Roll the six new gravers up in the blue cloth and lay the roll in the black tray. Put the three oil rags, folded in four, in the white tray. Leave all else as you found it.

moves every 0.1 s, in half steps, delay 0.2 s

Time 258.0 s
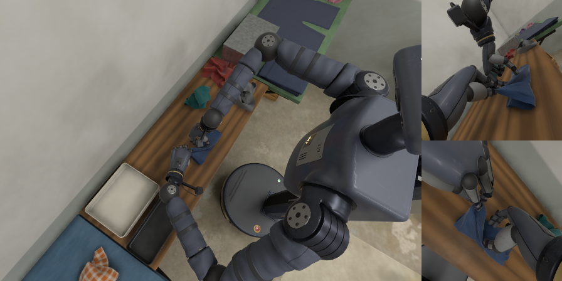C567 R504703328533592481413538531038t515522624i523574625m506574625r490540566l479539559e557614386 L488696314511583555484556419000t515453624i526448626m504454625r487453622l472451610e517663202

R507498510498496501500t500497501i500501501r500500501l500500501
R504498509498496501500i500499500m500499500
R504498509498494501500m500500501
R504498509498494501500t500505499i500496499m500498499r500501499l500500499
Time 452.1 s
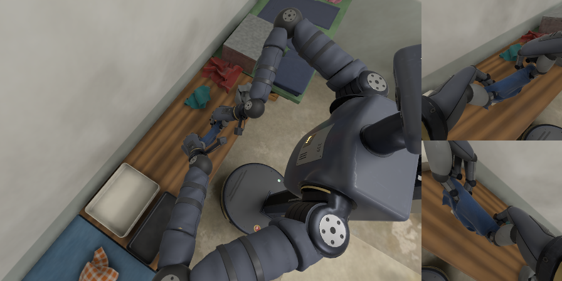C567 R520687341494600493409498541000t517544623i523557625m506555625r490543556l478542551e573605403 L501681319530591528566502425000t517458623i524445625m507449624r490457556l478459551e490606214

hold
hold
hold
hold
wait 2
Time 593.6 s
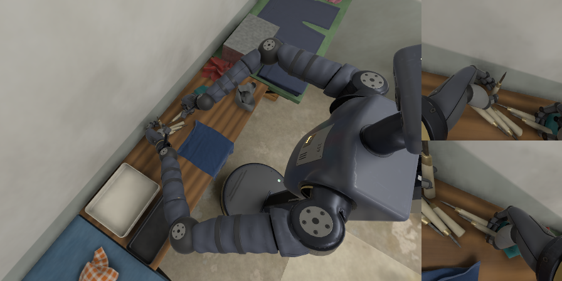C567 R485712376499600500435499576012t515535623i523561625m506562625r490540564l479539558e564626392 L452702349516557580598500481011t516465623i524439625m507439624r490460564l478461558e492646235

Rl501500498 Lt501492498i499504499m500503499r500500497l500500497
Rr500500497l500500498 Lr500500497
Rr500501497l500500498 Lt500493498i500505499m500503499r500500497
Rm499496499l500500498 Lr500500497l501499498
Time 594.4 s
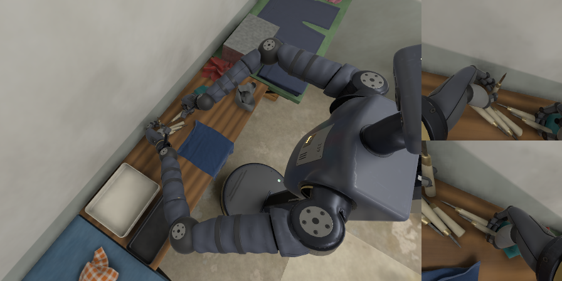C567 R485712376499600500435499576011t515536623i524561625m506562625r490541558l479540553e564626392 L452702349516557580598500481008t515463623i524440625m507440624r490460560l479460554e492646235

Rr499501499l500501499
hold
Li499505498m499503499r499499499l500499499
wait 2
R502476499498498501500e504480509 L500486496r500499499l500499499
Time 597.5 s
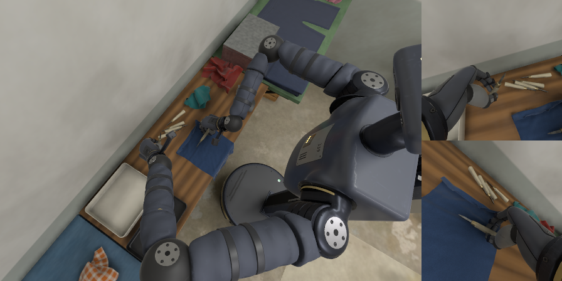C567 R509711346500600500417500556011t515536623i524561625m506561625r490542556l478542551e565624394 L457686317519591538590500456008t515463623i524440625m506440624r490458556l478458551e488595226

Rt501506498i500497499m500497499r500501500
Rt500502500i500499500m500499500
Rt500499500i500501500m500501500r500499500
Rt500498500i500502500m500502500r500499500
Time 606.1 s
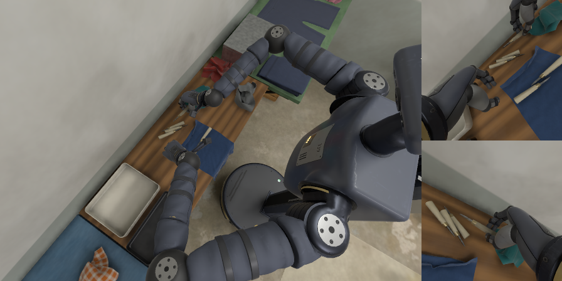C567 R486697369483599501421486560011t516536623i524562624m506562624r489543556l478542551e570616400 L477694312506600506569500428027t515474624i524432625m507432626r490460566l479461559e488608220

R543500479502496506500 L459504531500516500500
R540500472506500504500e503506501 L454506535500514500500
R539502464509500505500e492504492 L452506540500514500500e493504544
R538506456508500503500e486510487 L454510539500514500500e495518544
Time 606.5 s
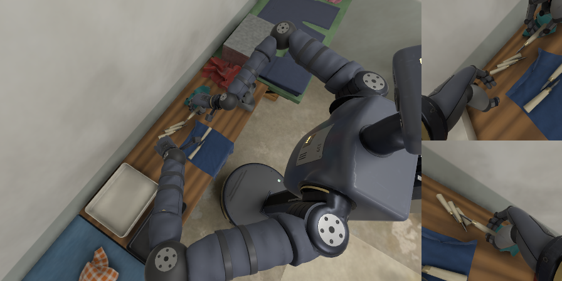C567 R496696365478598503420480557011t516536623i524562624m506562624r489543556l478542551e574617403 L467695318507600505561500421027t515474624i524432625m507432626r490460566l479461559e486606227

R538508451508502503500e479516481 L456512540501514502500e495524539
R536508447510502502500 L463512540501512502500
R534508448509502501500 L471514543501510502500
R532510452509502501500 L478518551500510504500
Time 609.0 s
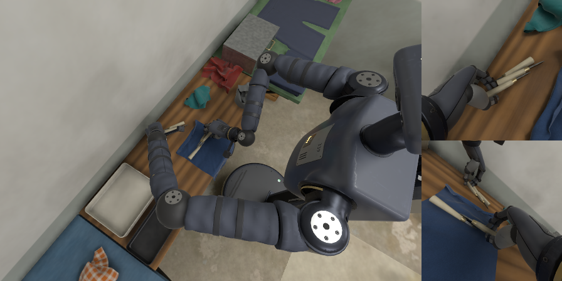C567 R512709342475595518422469554011t516536623i524562624m506562624r489543556l478542551e567639390 L454712339505600503546500411017t515468624i523437625m506436625r490460565l479461559e486623252

Rt500499500i500501500m500501500 Lt500503501i500498501m500499501
Rt500499500 L500500500t500498499i500499500m500501499r499500501l500500501
Lt501493497i500502498m500503498r500500497l500500497
Lt501490497i499505498m500506498r500500497l501500497
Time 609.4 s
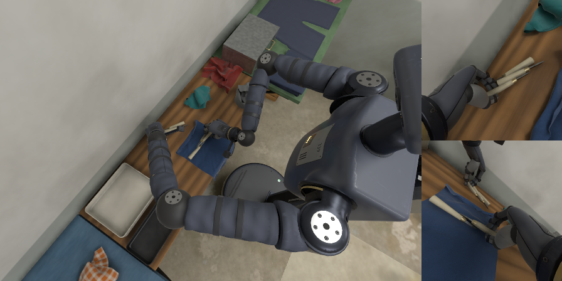C567 R512709342475595518422469554013t516535623i524563625m506563624r489543556l478542551e567639390 L454712339505600503546500411014t515466624i524438625m506438625r490460565l479461559e486623252

Rt500495500i500503500m500503500r500499502l500499501 Lt500492498i499505499r500500497
Rt499493501m500504501r501497503l501498505 Lr500500497l501499498
Rt499493501i500503501r500498506l500499503 Ll500500498
Rr500499504l501498504 Lr500500497l500500498
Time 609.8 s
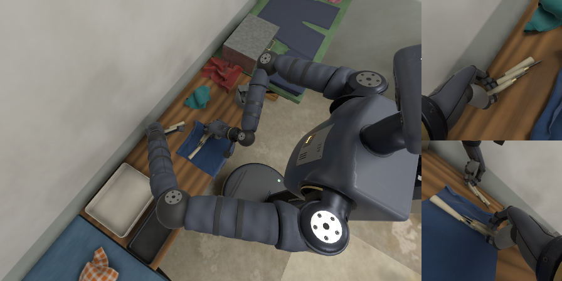C567 R512709342475595518422469554019t516531623i524565625m506565624r490541558l478541553e567639390 L454712339505600503546500411011t515465623i523439625m506439625r490460561l479460556e486623252

Rm500501500r500500503l501498503 Li500503499r500499497l500500498
Rt500499500r500500502
Rt500499500r500500502l500500502
Rr500500502 Lr499499498l500499498
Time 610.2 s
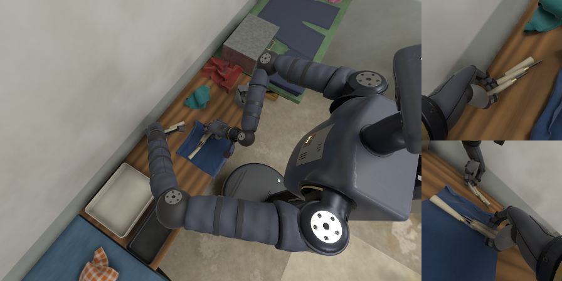C567 R512709342475595518422469554025t515527624i524567626m506567625r490540563l479539558e567639390 L454712340505600503546500411011t515465623i523439625m506439625r490459558l479460553e486623252

Rr500500502l500500501
Rr500500502l500500501
Lr500498499l500499499
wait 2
R501474502495498498500t500499500i500501500m500501500
R502450504489496496500 L500496500
R504452509487494495500 L502478499501498502500
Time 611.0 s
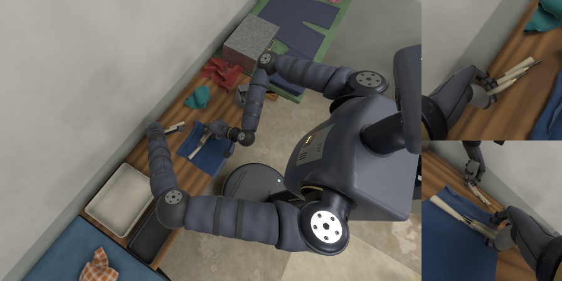C567 R513708342475595517422470554025t515527624i524567626m506567625r490540566l478539559e567637392 L454712339505600503546500411011t515465623i523439625m506439625r490457556l478458551e486623252

R505464517487494495500i500501500 L501460497503496503500
R505474533487492495500e537460545 L503454497505496502500
R504482546486488497500 L506458493505494502500
R504486559486486497500 L509468485505492502500
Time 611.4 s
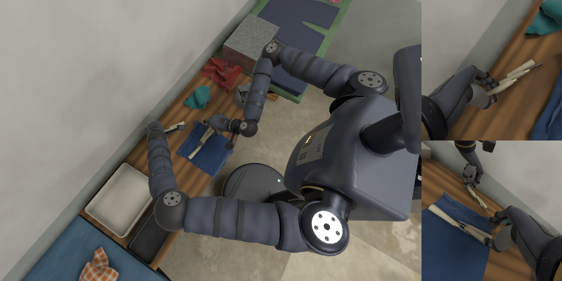C567 R513699345478597507418478553027t515526624i524568626m506568625r490540566l478539559e574630401 L454706339503600505547502412011t515465623i524439625m506439625r490457556l478458550e485618249

R503486568486488497500 L516478476505490502500e498482460
R498486571488490497500 L523484466507488501500e500496444
R494488568489490496500 L526484459508484503500e502512434
R489488561491494495500 L530488452508484503500
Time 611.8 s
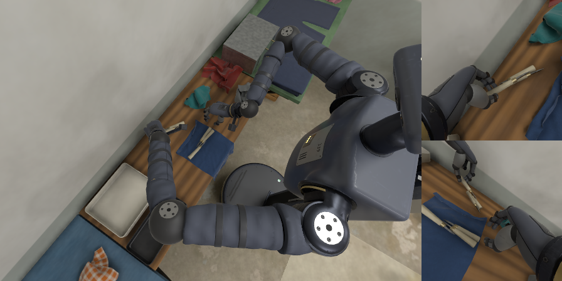C567 R514696358481598495413486547027t515526624i524568626m506568625r490540566l478539559e589622412 L457699335501600509553507415011t515465623i524439625m506439625r490457556l478458550e485614240

R482486555493498494500 L532490452508484503500
R473484553494504492500e504464505 L535492455508484503500
R464482553493510490500 L538494462507486506500
R466484543494510492500 L541498469505488507500
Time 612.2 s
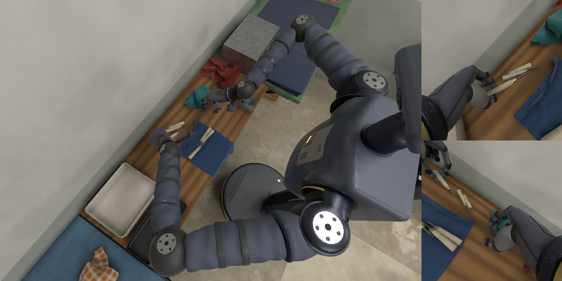C567 R511693371485598488411492545028t515526624i524568626m506568625r490540566l478539559e595615416 L463697325496599515563514424011t515465623i524439625m506439625r490457556l478458550e487620224

R473486533497510493500 L544502475504488505500
R484492518 L550504479505488507500e510522478
L555506481503488507500e509522485
R501500502 L558506482503488507500e508526494
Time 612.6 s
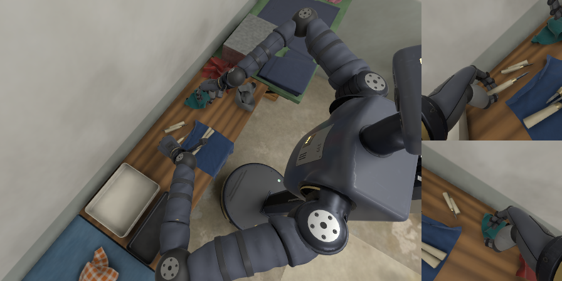C567 R504690380491598485414500551028t515526624i524568626m506568625r490540566l478539559e592611414 L473696319490598519569520431011t515465623i524439625m506439625r490457556l478458550e490626217

L560508483502490510500
L557512486502490510500
L552512489501490508500
L545512489501492506500
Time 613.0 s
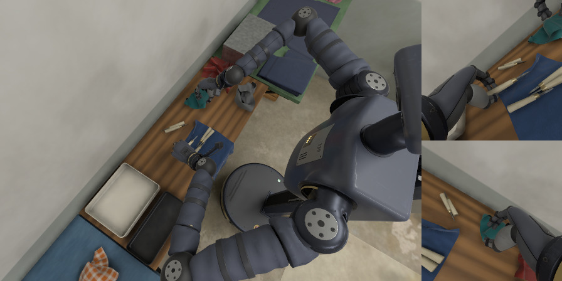C567 R504690380491599485414500551028t515526624i524568626m506568625r490540566l478539559e592611414 L485698315481596520573527438011t515465623i524439625m506439625r490457556l478458550e492633216

L538514492500494504500
L524518496499496503500e502518514
L512524497e501512513
L504536498e504516509
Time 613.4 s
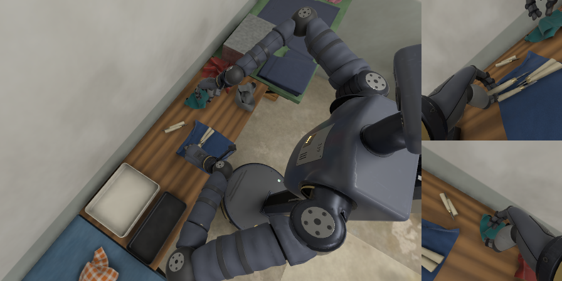C567 R504690380491599486414499551028t515526624i524568626m506568625r490540566l478539559e592611414 L494701313476595519576531442011t515465623i524439625m506439625r490457556l478458550e493639219

L500544500
L500528500
hold
L500500500
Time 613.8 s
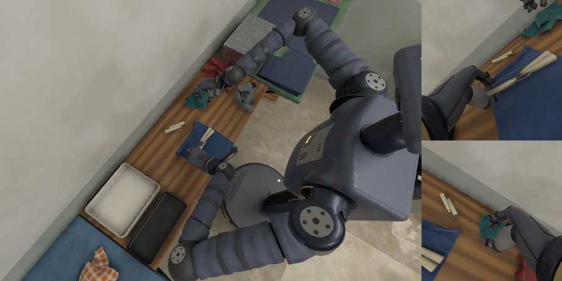C567 R504690380491599486414499551028t515526624i524568626m506568625r490540566l478539559e592611414 L495708313476595519576531443011t515465623i524439625m506439625r490457556l478458550e494642220

hold
hold
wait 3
Lt500496499i500502500m500502499
Lt500499500i500501500m500501500
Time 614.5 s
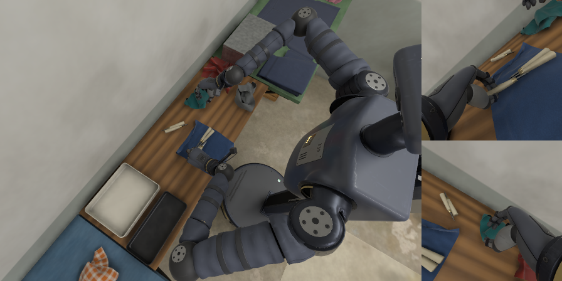C567 R504690380491599486414499551028t515526624i524568626m506568625r490540566l478539559e592611414 L495709313476595519576531443011t515465623i524439625m506439625r490457556l478458550e494642220

Lt500502500i500498500m500498500
Lt500503500i500497500m500497500
hold
Li500499500
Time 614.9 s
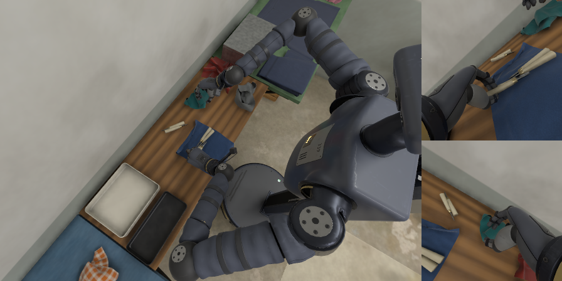C567 R504690380491599486414499551028t515526624i524568626m506568625r490540566l478539559e592611414 L495709313476595519576531443015t515468624i524438625m507437625r490457556l478458550e494642220

Lt500502500i500499500m500499500r500502504l500501504
Lt500502500i500499500m500499500l500501503
Lt500505500i500496500m500496500r500502507l501502506
Li500496500r500500504l500500503
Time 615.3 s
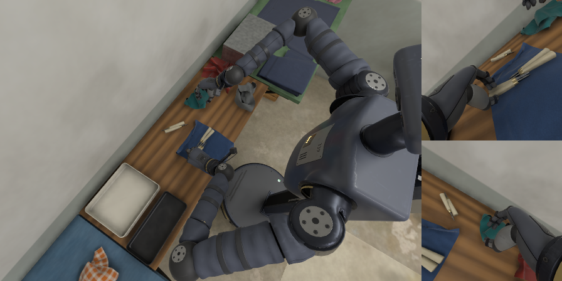C567 R504690380491599486414499551028t515526624i524568626m506568625r490540566l478539559e592611414 L495709313476595519576531443019t515470624i524436625m507436625r490459559l478459553e494642220

Lr500500502l500499503
Lt500502501r500500502l500500502
hold
Lr500500502
Lr500500502l501500501
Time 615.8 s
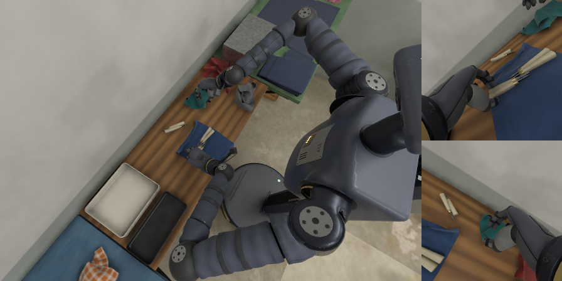C567 R504690380491599486414499551028t515526624i524568626m506568625r490540566l478539559e592611414 L495709313476595519576531443028t515475625i524432625m507432625r490459564l478460558e494642220

Ll501500501
hold
L500484500497500499500t500501500i500499501m500499501l500501501
L497458497495500493500
L493450499493502490500i500499500m500499500
L491462504494504492500
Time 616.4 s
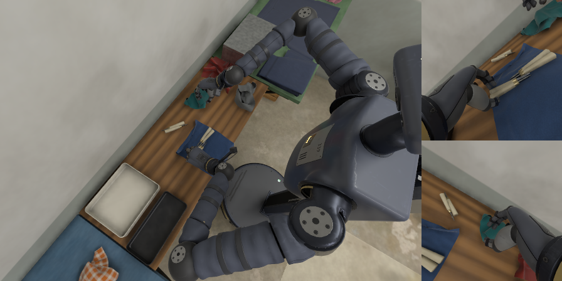C567 R504690380491599486414499551028t515526624i524568626m506568625r490540566l478539559e592611414 L495704313478596517577528442029t515475625i524431626m507431626r490459566l479461560e493640219

L479474511495508493500t500501500i500499500m500499500e489466500
L463484520497516493500i500499500e489460500
L450488530499522492500i500499500m500499500
L441490534499526492500t500501500
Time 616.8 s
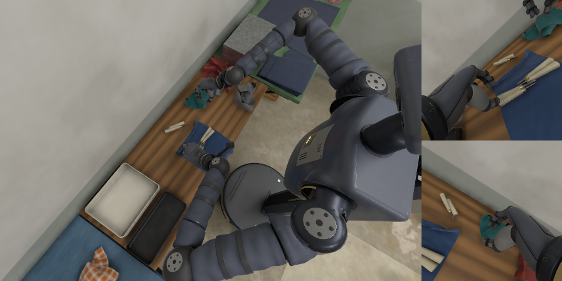C567 R504690380491599486414499551028t515526624i524568626m506568625r490540566l478539559e592611414 L490698315485598515574521436031t515476625i524430626m507430625r490459566l478461560e491632218

L439490535499526494500i500499500m500499500
L439492535502526495500
L444496537501524497500t500501500i500499500m500499500e488468527
L451502538500520500500e487474540
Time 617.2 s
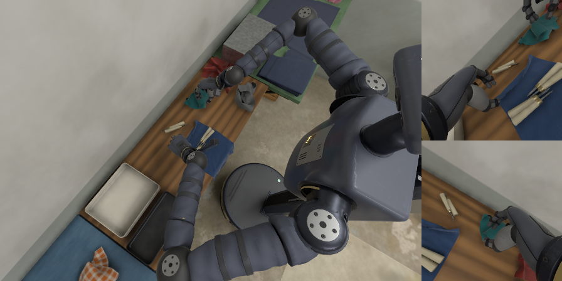C567 R504690380491599486414499551028t515526624i524568626m506568625r490540566l478539559e592611414 L477696323493598517560517422033t515477625i524429625m507429625r490459566l478461560e489625220

L458508544501518502500i500499500m500499500e488484549
L464516553501518502500e488486564
L471520558501516502500t500501500
L475522559500516500500
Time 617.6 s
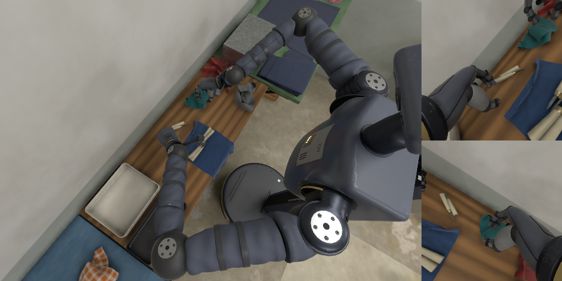C567 R504690380491599486414499552028t515526624i524568626m506568625r490540566l478539559e592611414 L467698333496598517548517414034t515478625i524428625m507428625r490459566l478461560e486620231

L481520552498514501500
L485514541499508503500
L492512523501504502500
L497504508
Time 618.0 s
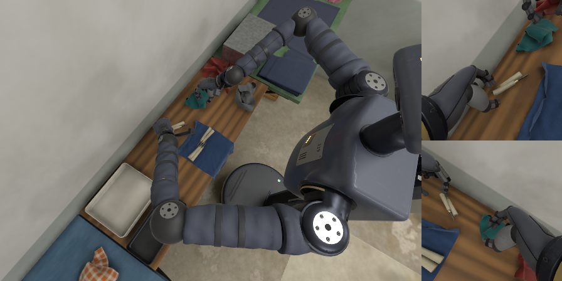C567 R504690380491599486414499552028t515526624i524568626m506568625r490540566l478539559e592611414 L463703344497599517539517409035t514478625i524428626m507428625r490459566l478461560e485617247

hold
hold
hold
L500502500
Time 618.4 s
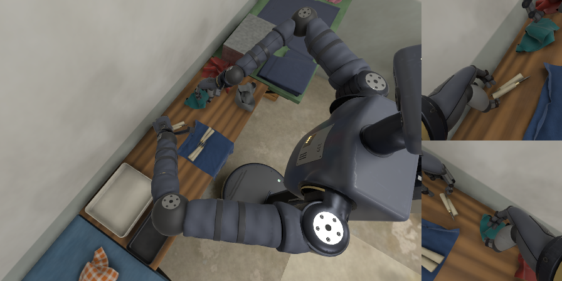C567 R504690380491599486414499551028t515526624i524568626m506568625r490540566l478539559e592611414 L462703345497598518538518409035t514478625i524428626m507428625r490459566l478461560e485617249

L500508500
L500510500
L500512500
L500512500
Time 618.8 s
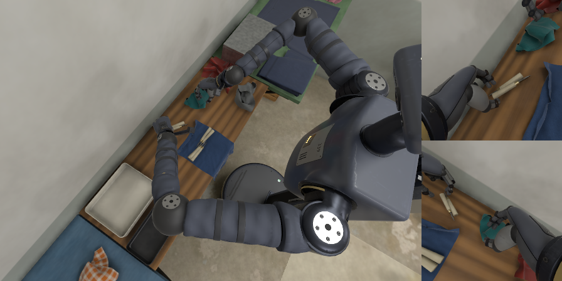C567 R504690380491599486414499551028t515526624i524568626m506568625r490540566l478539559e592611414 L462705345497598518538518409035t514478625i524428626m507428625r490459566l478461560e485618249

L500510500
L500510500
L502512499
L502512499
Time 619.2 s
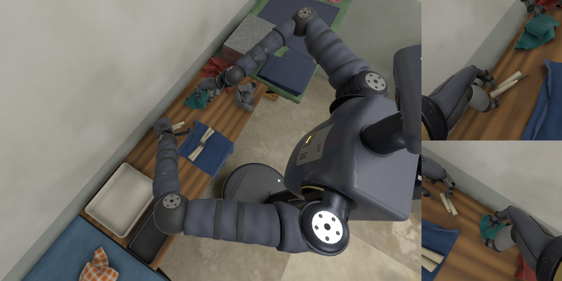C567 R504690380491599486414499551028t515526624i524568626m506568625r490540566l478539559e592611414 L462707345496598518538518409035t514478625i524428626m507428625r490459566l478461560e486621249

L500510500
L499508498
L502506495498500501500
L503504492497500499500
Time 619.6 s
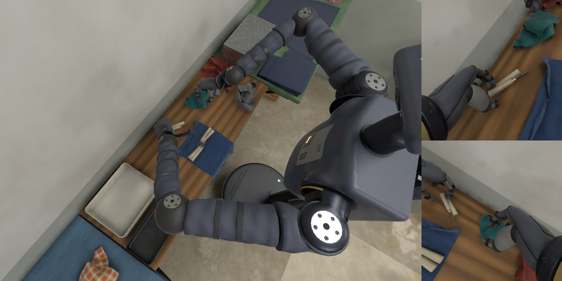C567 R504690380491599486414499551028t515526624i524568626m506568625r490540566l478539559e592611414 L462710345497598518538518409035t514478625i524428626m507428625r490459566l478461560e486623249

L505502491497500497500
L505504491495500498500t501498500i500501500m500501500
L503506497489502496500t501493499i500504499m500503499r500500499l500500499
L501510502487502495500t501491498i499505499m499504499r500500497l501500497
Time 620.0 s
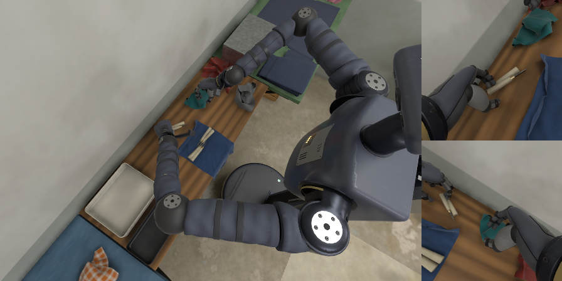C567 R504690380491599486414499551028t515526624i524568626m506568625r490540566l478539559e592611414 L463710344497599515538515409035t515478625i524427626m507428625r490459566l478461560e486621250

L500502500503498503500t501490498i499506499m499505499
Li500502500r500500497l501499497
L492496492t500496499m500503499r500500497l501499497
Lt500497500i500502500m500502500
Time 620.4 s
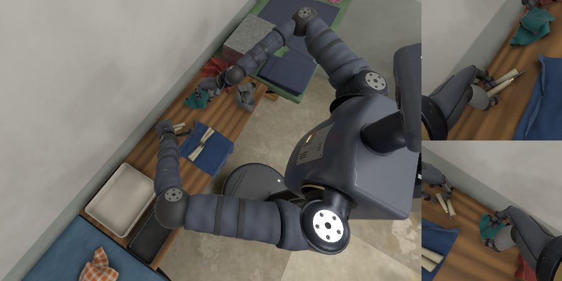C567 R504690380491598485414500552028t515526624i524568626m506568625r490540566l478539559e592611415 L463711344498599514539514409019t516468623i523433624m506434624r490459563l479461557e486621249

Li500502500m500502500r500500497l500500498
Lt500498500i500502500m500502500l500500498
Lt499505502i501497501m500498501r500500506l500501505
L503500497499502498500t499501501i500499501m500500501r500500506l500501505
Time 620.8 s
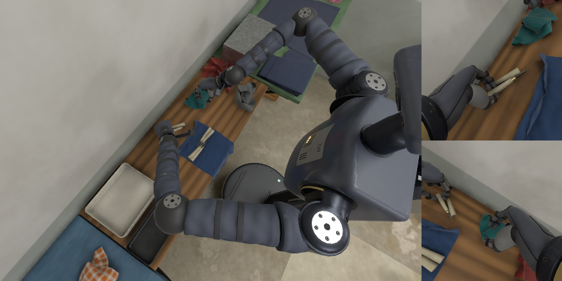C567 R504690380491598485414499551028t515526624i524568626m506568625r490540566l478539559e592611414 L463710344497599515539515409014t516465623i523436624m506436624r490459559l479460554e486621249

L506502498497502499500t499503501i500502501m501502501r500500506l500500505
L503504501495502498500t500502500i500502500m501500500l500500502
L501506502494500496500t500497499m500501499r499500500l500500501
Lt501491498i500503499m500503499r500500497l500500498
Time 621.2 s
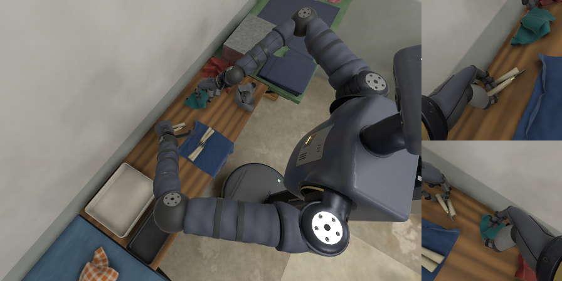C567 R504690380491599486414499551028t515526624i524568626m506568625r490540566l478539559e592611414 L464711343499599513537512408017t515468624i523436625m507437625r490460566l479461559e486619252

L499500498498500501500t500500501i500502500m500502500r499500500l501500500
Lm500503501r500500501l500500501
Lt500501500i499500500m500499500l500500501
Lt500495498i500502499m500501499r500500498l500500498
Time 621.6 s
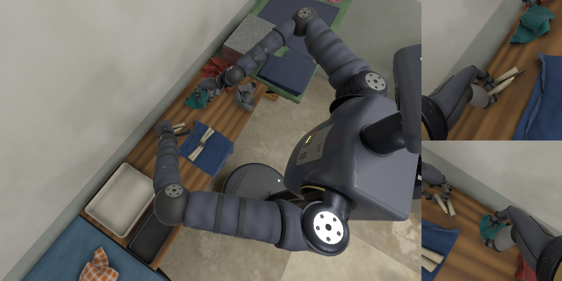C567 R504690380491599486414499551028t515526624i524568626m506568625r490540566l478539559e592611414 L463711343499599511538510408014t515467624i524437625m507438625r490460565l479461559e486617254

Lt501490497i500505499m500504498r500500497
Li500505499r500500497l501499497
Lr500500497l501499497
Lr500500497
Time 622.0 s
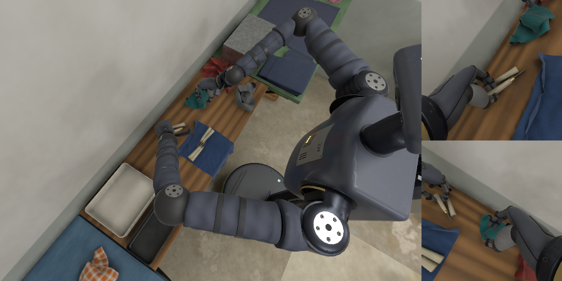C567 R504690380491599486414499551028t515526624i524568626m506568625r490540566l478539559e592611414 L463711343499599511538510408010t515464623i524439625m507439624r490460563l479461557e486617254

Lr500500497l500500498
Lr500499497l500500498
Li499504499l500499498
Lr500499497l500499498
hold
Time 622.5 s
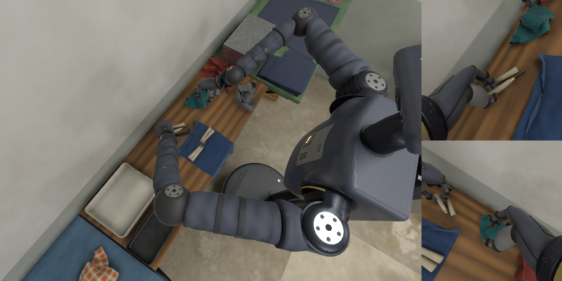C567 R504690380491599486414499551028t515526624i524568626m506568625r490540566l478539559e592611414 L463711343499599511538510408010t515464623i524439625m507439624r490459559l478459553e486617254

hold
L501482497r500499499l500499499
L504464494500498500500
L512458486499494498500t500496499r500499499
L519460474497490499500t500498500r499499499
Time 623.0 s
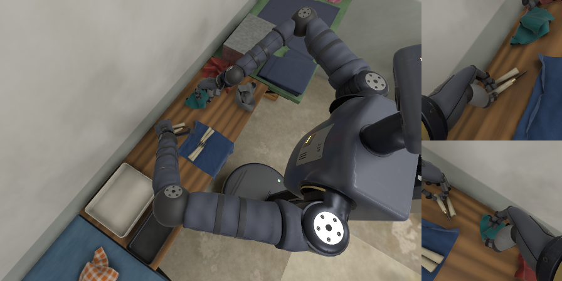C567 R504690380491599486414500551028t515526624i524568626m506568625r490540566l478539559e592611414 L464707343499599511538510408001t516459622i523442624m506442623r490458557l478458551e485615252

L528466464497486499500t499506503i501499501m500500502r500502510l501503508
L521480473497490499500t499506502i501498501m500498502r500502510
L509494492499496498500t499505502i501498501
L501500502t499500500m499500500
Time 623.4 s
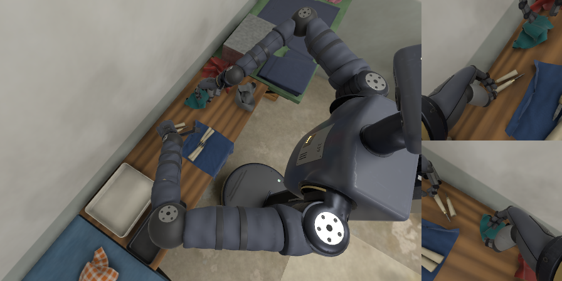C567 R504690380491599486414499551028t515526624i524568626m506568625r490540566l478539559e592611414 L469700337499600509546509412005t515462624i524441625m506442625r490460564l479461557e485614241

Lt500494499i499502500m500503499r500500499l500500499
Lt500501500i500501500m500500501r500500501l500500501
Lt501498500i500501500m500501500r500500499l500499500
L498500505498500501500t500501500r500500501l500500501
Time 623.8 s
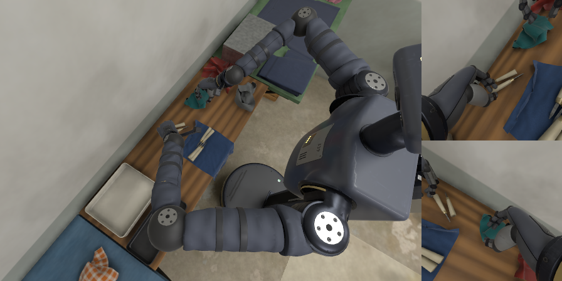C567 R504690380491599486414500552028t515526624i524568626m506568625r490540566l478539559e592611415 L469700337500600509546508412003t515460623i523442625m506442625r490460565l479461559e485614241

L495502513496500500500t500502500m500500499
L492506521493500499500t500507500i500497500m500496500
L491506524491500499500t500505501i500499500m500498501
L491508524492498501500t500508501i500494500m500494501
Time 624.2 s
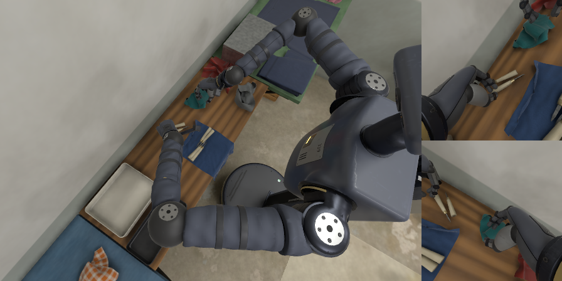C567 R504690380491599486414499551028t515526624i524568626m506568625r490540566l478539559e592611414 L467701340500600505546504411009t515465624i524440625m506440625r490460566l478461560e485612246

L490510522494498501500t500503500i500498500m500498500
L493514514496500500500t500506500i500494500m500495500
L496516511
L498524505498500501500m500497500
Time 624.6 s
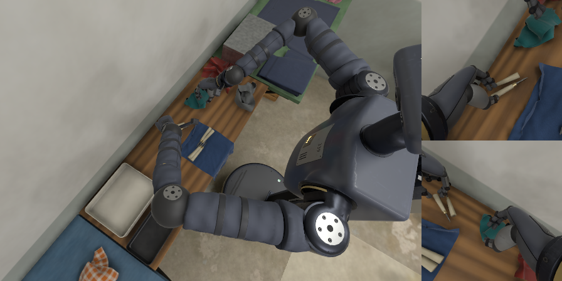C567 R504690380491599486414499551028t515526624i524568626m506568625r490540566l478539559e592611414 L465703344500600501547501412018t515470624i524437625m506437625r490460566l478461560e486612254

L498530501
L500532500
L500526500
L502516499
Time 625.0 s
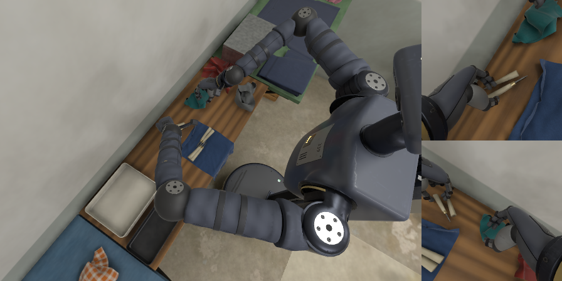C567 R504690380491599486414499551028t515526624i524568626m506568625r490540566l478539559e592611414 L465709344500600500547500412024t515473624i524434625m506434625r490460566l478461560e486617257

L500506500
hold
hold
Lt500497500i500501500m500502500
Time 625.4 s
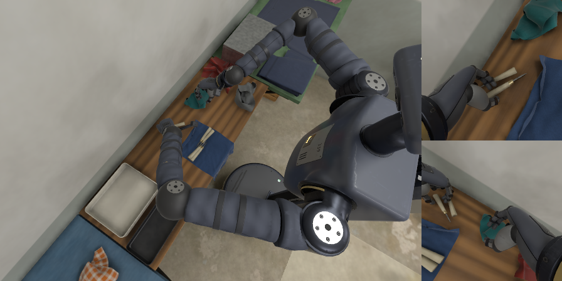C567 R504690380491599486414499551028t515526624i524568626m506568625r490540566l478539559e592611414 L465712344500600500547500412024t515473624i524434625m506434625r490460566l478461560e486618257

Lt500494500i500509500m500505500
Li500505500m500505500
Lt500495500i500505500m500505500
Lt500496500i500504500m500505500
Lt500499500i500501500m500501500
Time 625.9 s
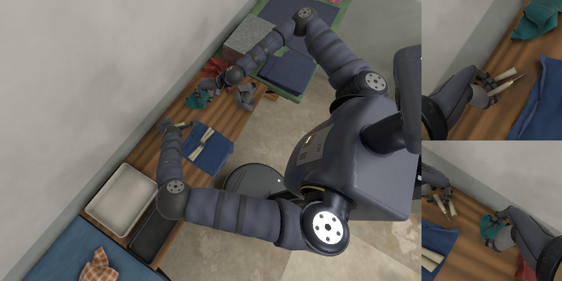C567 R504690380491599486414499551028t515526624i524568626m506568625r490540566l478539559e592611414 L465712344500600500547500412013t515467624i524440625m506439626r490460566l478461560e486618257

Lt501495498i499502499m500502498r500500499l501500499
Lt501490496i499503498m500503497r500500497l501500497
Lm500504498
Li499505499m500505499r500500497l501500497
